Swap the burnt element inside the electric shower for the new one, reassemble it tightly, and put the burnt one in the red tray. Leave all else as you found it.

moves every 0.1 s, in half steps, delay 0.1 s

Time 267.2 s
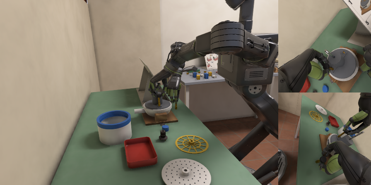C518 R547600511500600500453500412032t515524624i524570625m506570625r490540566l478539559e569536607 L520579481500600500591500458016t519469624i524438625m506438624r490459558l479459553e569511400

L504500502500574500500
L504498502500570500500t494481493r500499499
L506498503501560501500
L506498503501534501500t489481493i499512496m500505498r500499499
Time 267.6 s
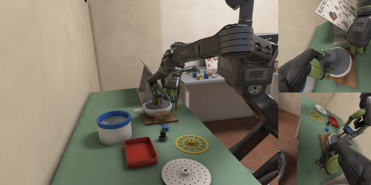C518 R547600511500600500453500412032t515524624i524570625m506570625r490540566l478539559e569536607 L520579481500600500559500420014t523468624i524438625m505439624r490458557l478458551e571514396

hold
Lt488481493m501507497r499499499
hold
hold
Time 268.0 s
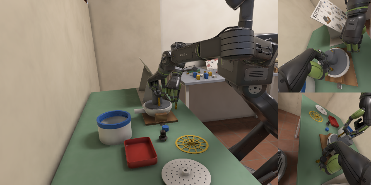C518 R548600511500600500453500412032t515524624i524570625m506570625r490540566l478539559e569536607 L520579481500600501556501417014t521467624i524440625m506437625r490457556l478458551e571515396

Rt500501500i500498500m500498500 Lt494485495i498507498
Rt500504500i500496500m500496500 Lt495493498i499503499m500504499
Ri500496500 L500496500t500501500i500499500m499500500
Ri500496500m500496500 L501490499t499502500i500498500m500497500
Rt500503500i500496500m500496500 L499466496499498501500t499504500i500496500m500495500e506482500
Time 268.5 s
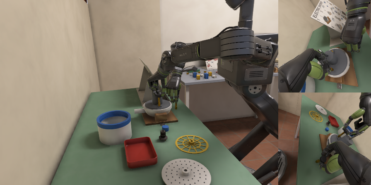C518 R547600511500600500453500412024t515527624i524566625m506566625r490540566l478539559e569536607 L520579481500600500555500417018t522470624i524438625m505436625r490457556l478458551e571515396

Ri500496500m500496500 L492444488497494503500t497508500i500491500m501492500r500501502l500501501e510474499
Rt500503500i500496500m500496500 L471458466494486505500t496508500i500491500m500494500r500502506l501502505e512482495
Rt500498500i500501500m500496500 L448488444494478508500t495505500i500494500r500500505l500501504e510492493
Ri500501500m500498500 L435508430493474510500r500501503l500501503e507506490
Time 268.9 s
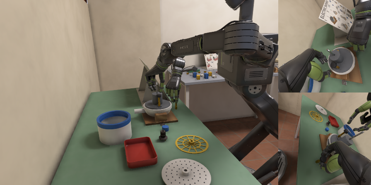C518 R548600511500600500453500412021t515527624i524563626m506562625r490540566l478539559e569536607 L513572474496600497564500423033t518477624i524429625m506429625r490459560l478460555e574511395

Rt500508498i499496499m500498499r500500499 L432516427493474510500r500500502l500500502e504508493
Rt501517496i499492498m500496498r500500497l501500497 L435518430494476511500m501500500r500500502
R503494500t500512498i499494499m500498499 L437514433494478511500r500500502l501500502
R503468500500502500500t501511497i499494498m500496498r500500497 L441514437494480508500t499500500r500500502
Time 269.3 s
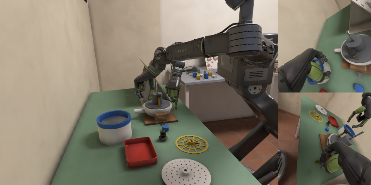C518 R547600511500600500453500412018t515530624i524563625m506562625r490540564l479539557e569536607 L498575457490599491577502436034t516478624i524429625m506428625r490459563l478460557e575513393

R500440500500506500500t501512497i499492498m500494498r500500497l501501498 L447512443494480508500r500500502l500500502
R493424498500514500500t502513496i499492497m500493497l501501498e499456499 L454512450494482508500r500500502l500500502
R489420497500518500500t502515496i499491497m500492497r500500497l500501498e496450493 L458510455494484508500e490502510
R479424495500520500500r500500497l500500498e495452488 L465510462496486507500r500501501
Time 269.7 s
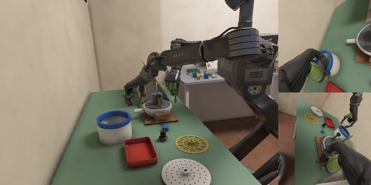C518 R546585511500600500445500417018t515529624i524562625m506562625r491540561l479540555e569527607 L487579445487598485585503447034t515478624i524429625m507428625r490459565l478460559e573515394

R469434493500518500500t502516495l500500498 L469510469496486507500r500501501l501501501
R461446493500518500500r500501497l500500498 L477516475497488506500
R455452490500516500500t502517495i498491497l500501498 L485516484498492504500
R452464490500514500500 L492514491497494503500
